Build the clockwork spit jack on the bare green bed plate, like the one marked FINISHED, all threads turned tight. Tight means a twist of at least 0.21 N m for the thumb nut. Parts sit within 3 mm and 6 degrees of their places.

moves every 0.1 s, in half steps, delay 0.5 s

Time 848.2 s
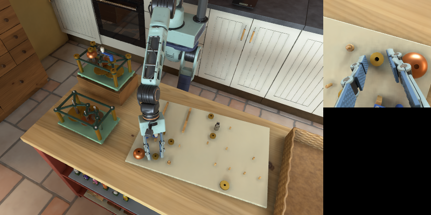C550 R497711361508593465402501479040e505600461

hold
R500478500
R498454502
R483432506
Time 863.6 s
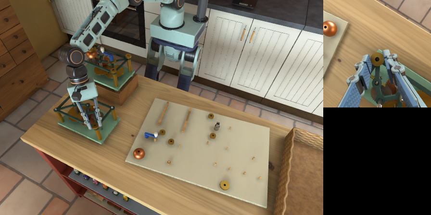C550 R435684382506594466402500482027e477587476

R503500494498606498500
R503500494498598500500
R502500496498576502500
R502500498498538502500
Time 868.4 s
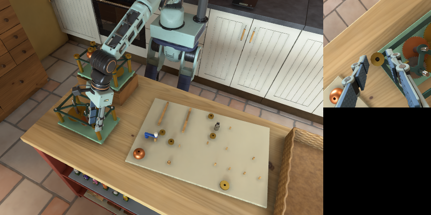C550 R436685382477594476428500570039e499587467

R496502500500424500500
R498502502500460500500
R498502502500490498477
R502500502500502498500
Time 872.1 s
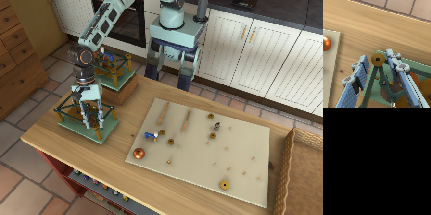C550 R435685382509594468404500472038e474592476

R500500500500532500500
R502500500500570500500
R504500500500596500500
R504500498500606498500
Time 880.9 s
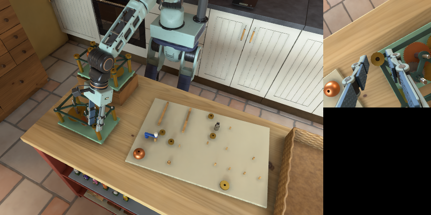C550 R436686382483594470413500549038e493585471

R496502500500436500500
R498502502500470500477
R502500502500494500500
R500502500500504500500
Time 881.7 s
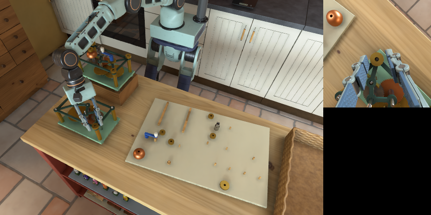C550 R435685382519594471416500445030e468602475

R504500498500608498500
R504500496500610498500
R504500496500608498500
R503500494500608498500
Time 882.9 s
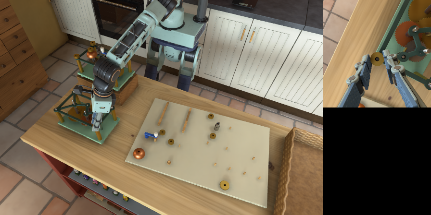C550 R436685381467594498490499599027e502605459

R500500504500406500500
R497498506500396500500
R495500506500394500500
R496500504500394500500
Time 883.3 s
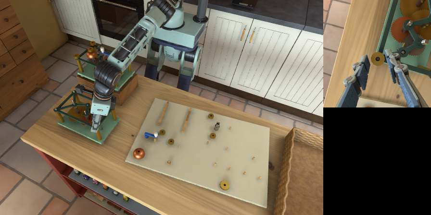C550 R436685381467594497490500599038e502606459

R496500502500392500500e407490538
R496500500500394498500
R494502499500394498500
R492500501500402500500
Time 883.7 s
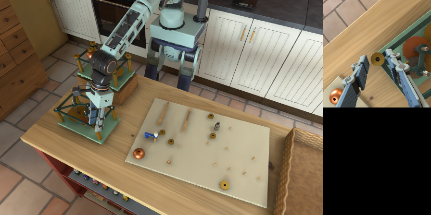C550 R436685382476594476429500570038e500589466

R494500501500412500500
R498502500500442498500
hold
hold
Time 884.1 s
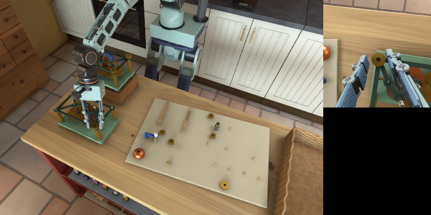C550 R436685382501594466400500497038e481586475

hold
R500500500500502500478
R500500500500510500500
R502500500500544500500
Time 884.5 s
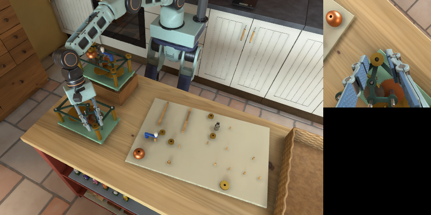C550 R434685382519594472416501446038e469601475

R504500500500582500500
R504500500500602500500
R504500500500606500500
R504500500500610498500e602478465
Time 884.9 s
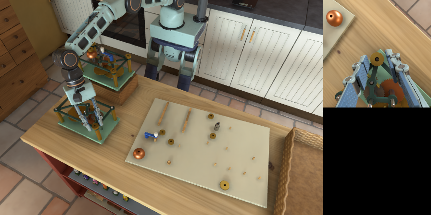C550 R434685382519594471415501447033e468602475

R504500498500610498500
R504500496502608498500
R504498496500608498500
R504498496498604500500
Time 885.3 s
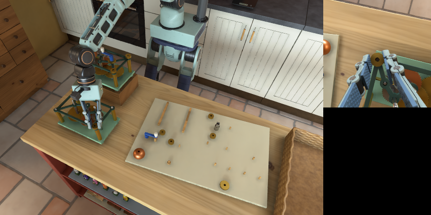C550 R435686382494594466401500517025e483585475

R503498494498596500500
R502498496498568500500
R502498498498530500513
R502498498498502500500
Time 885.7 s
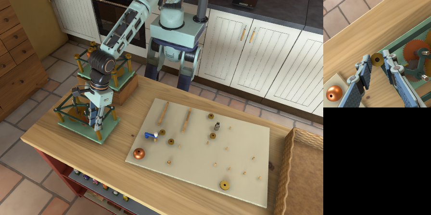C550 R436686382472594483447500585025e503592464

R502500500498488500500
R500502500500458500500
R498500504500422500500
R497498506498400500500
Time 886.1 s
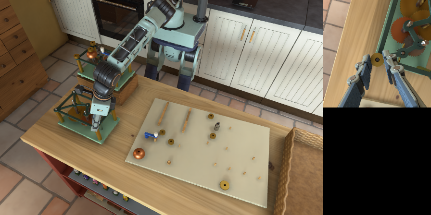C550 R436686381467594499495499600027e501607459

R497500506500394500500
R498500504500394500500
R498500502500394500500
R496498502500394500500
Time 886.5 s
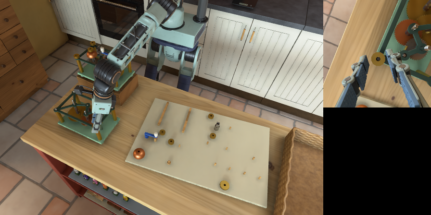C550 R436686381468594491472500596038e503602460

R494500499500394500500
R494502499500398500500
R494502501500404498500
R494502499500422498500
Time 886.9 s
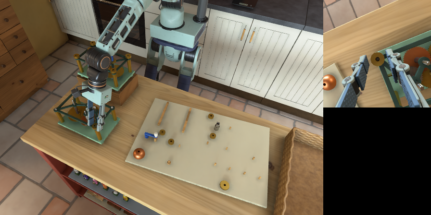C550 R436686382484594470412500547038e494585470

R496502502500460500500
R500502502500490500477
R502498500500502500500
R500502500500520500500
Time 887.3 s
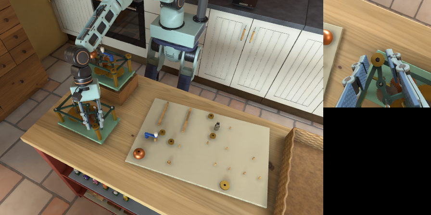C550 R435685382513594469408500461038e471595476

R502502500500558500500
R504500500500588500500e560418503
R504500498500604500500
R504500498500608498500
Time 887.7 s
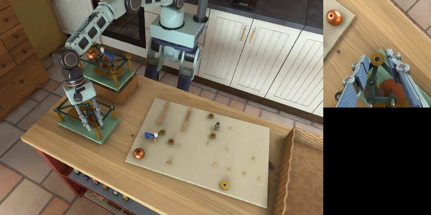C550 R435685382519594471416500446035e468602475

R504500496500608498500
R504500496500608498500
R504500496500608498500
R503500494498608498500
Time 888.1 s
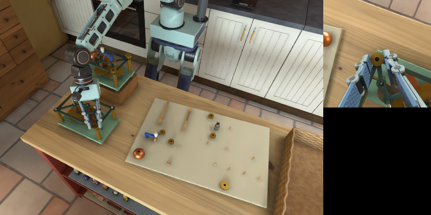C550 R435685382503594466400500493027e475590476

R503498494498604500500
R501498494498594500500
R500498496498560500500
R502500498498522500500
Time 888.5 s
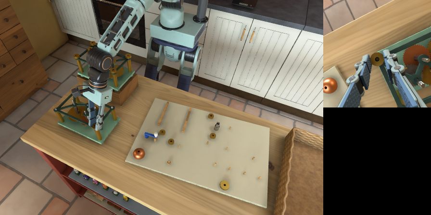C550 R436686382475594478434500575027e500589466

hold
hold
R504500498500492500512
R502500498500478498500
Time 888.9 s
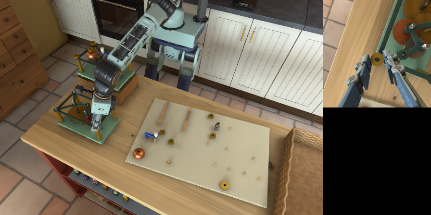C550 R436686381466594499493499600027e501606459

R502500500500444498500
R495500506500412500500
R497498508498396500500e477414542
R497500506500392500500e445434546
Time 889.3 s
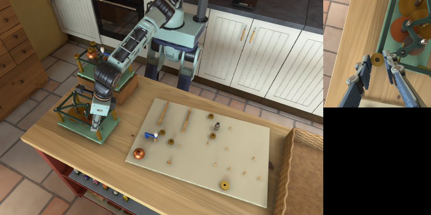C550 R436686381466594498494500600026e501606459

R498502504500392500500
R496498502500394500500
R494498501500394500500
R494500501500394500500
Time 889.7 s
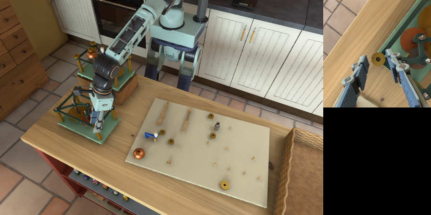C550 R436686382471594482448500585039e503594463

R494502501500398498500
R494502499500406498500
R496502500500436500500
R498502502500472500477
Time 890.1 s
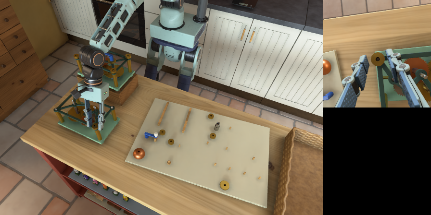C550 R436685382493594467402500521039e488584473

R502500502500496500500
R500502500500504500500
R502502498500532500500
R502502498500566500500
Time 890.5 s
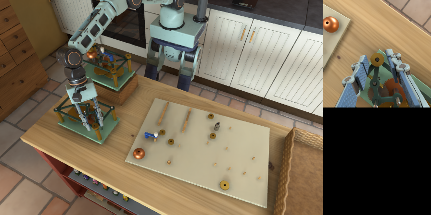C550 R434685382518594471415500448039e468601475

R502500500500586500500
R502500502500596498500e576440490
R504500500500596496500
R504500498502594498500
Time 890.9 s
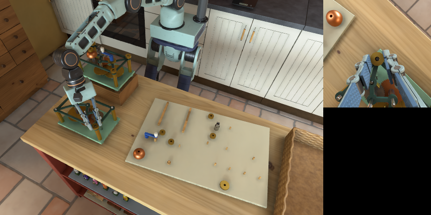C550 R435685382516594469411500454027e470598476

R504500498502594498500
R504498496500596498500
R504498496500568498500
R502498498500530500500
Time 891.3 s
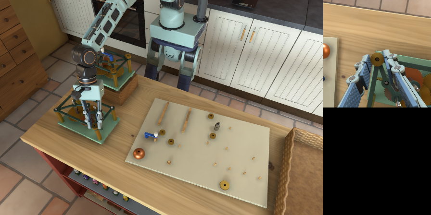C550 R435686382493594466402501521026e484585474

hold
hold
R502498500500494498511
R502498500500480498500
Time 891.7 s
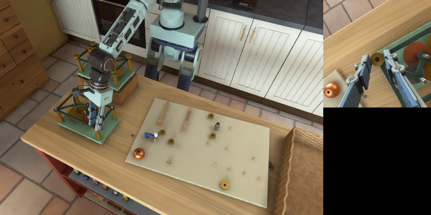C550 R436686382475594476430500571028e498587468

R498500502500450498500
R494502503500422500500
R494502503500408500500
R498500502500412500500
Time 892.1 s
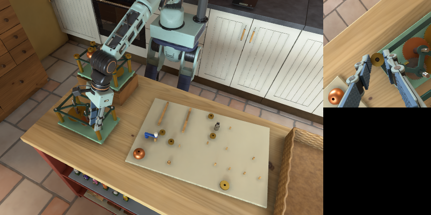C550 R436686382474594478434500575027e501589466

R498500502498444500500
R498500502498482498477
hold
R502500498500510500500
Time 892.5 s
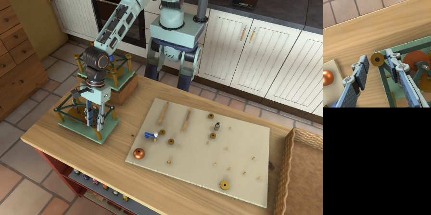C550 R435686382489594468405500532038e488585473

R502502498500544500500
R504502498500580500500
R504500498500600498500
R504500496500596498500
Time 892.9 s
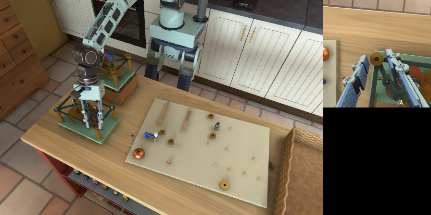C550 R435685382498594466400501508033e481586475

R502500496500560500500
R502500498
hold
R502500500500502498500
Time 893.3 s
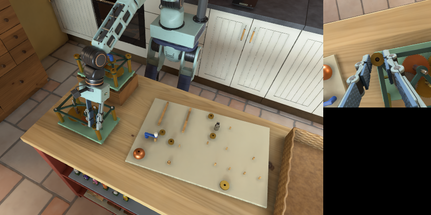C550 R436685382481594472417500556027e494585470

hold
hold
R502500500498502500510
hold
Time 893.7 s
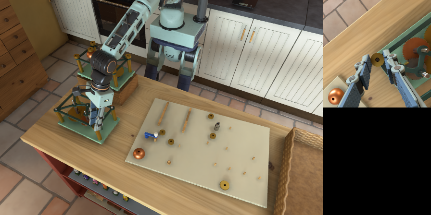C550 R436686382474594478435500576027e500588466

R502500500500500498500
hold
R498496500
R500480500
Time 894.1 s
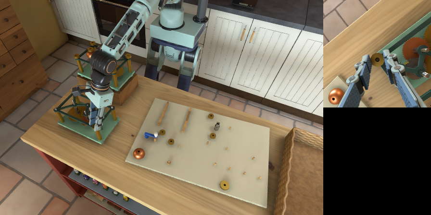C550 R436686382474594478435500576027e500589466

R506462501500500500505
R532458503504494500500e525476507
R560468505506488499500e540474506
R594480502510484499500e547472509
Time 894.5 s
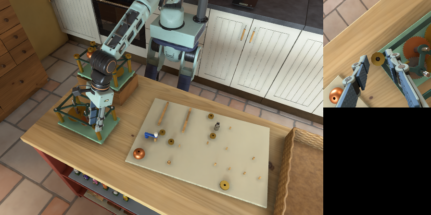C550 R436685382475594478435500576037e500588467

R614494504512480497500e553474510
R624504504512478497500e555480508
R624510506512476497500e551486508
R620512505513478495500e547492507
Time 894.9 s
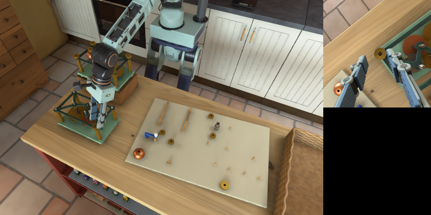C550 R441678382476595479433499574042e502585468

R622516505511478495500
R620518505511476495500
R622522505511476495500
R618524503511478495500
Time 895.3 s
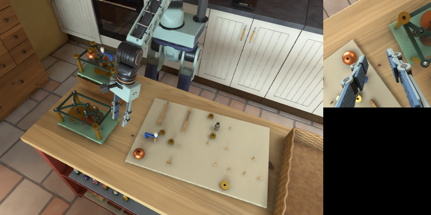C550 R466677383480596483422495562042e514579470

R622526505511478495500
R620526505509476495500
R618528505509476493500
R616530503509478493500
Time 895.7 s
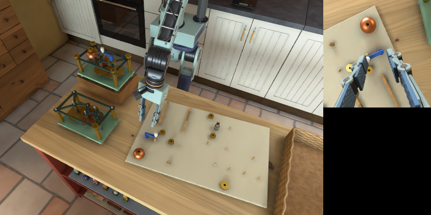C550 R493681384486598487412493547042e524578471

R618534503507478493500
R616538505507478493500
R614542504507478493500
R606550504505478492500
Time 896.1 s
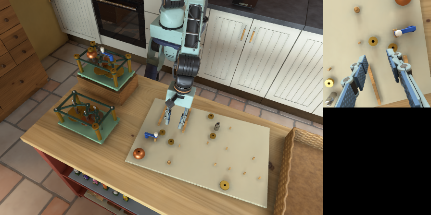C550 R520686385491599493405493530042e533580471

R592554504505482494500
R558544502502488496500
R522528500
R506512501
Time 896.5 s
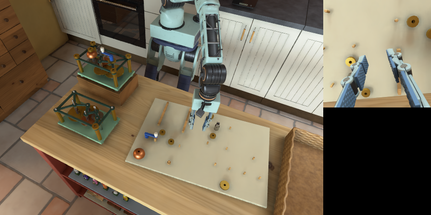C550 R546694385497600498401497513042e540587468

R502502500500500498500
hold
hold
R498510498
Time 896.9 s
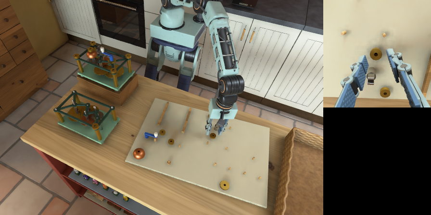C550 R562704386499600501400499501042e547598465

R496522498
R496528500
R498526500
R500516500
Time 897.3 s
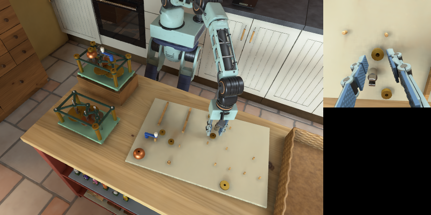C550 R562705386500600501400500501042e547599465

hold
R500500500
R500500500500500500460
R500500500500500500460
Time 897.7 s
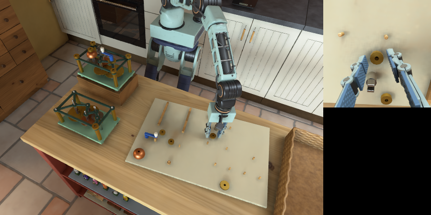C550 R562710386501600501400501501042e546601464

R500500500500500500460
hold
hold
hold
hold
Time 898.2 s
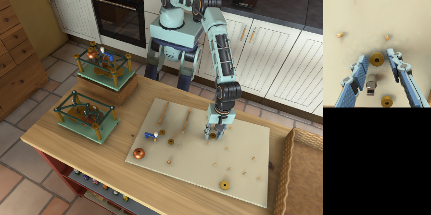C550 R562711386501600501400501501038e547602463

hold
R500476500
R496450502500498500500e502468514
R475438507500492500500
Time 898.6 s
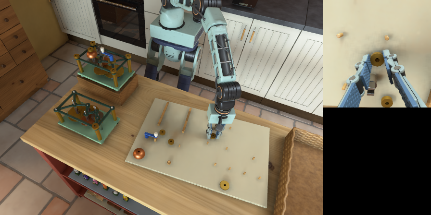C550 R562711386501600501400501501026e547602463

R450444515500484500500
R417452521500474500500
R396456529502468500500
R388462532502464500500
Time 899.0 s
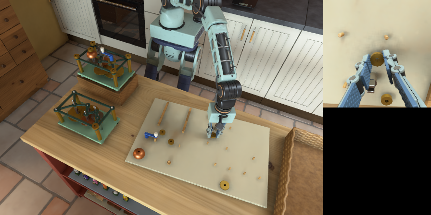C550 R562708386501600500400501501026e546601464

R384468532502462500500
R384472534502462502500
R384474534500464502500
R384474532500464500500
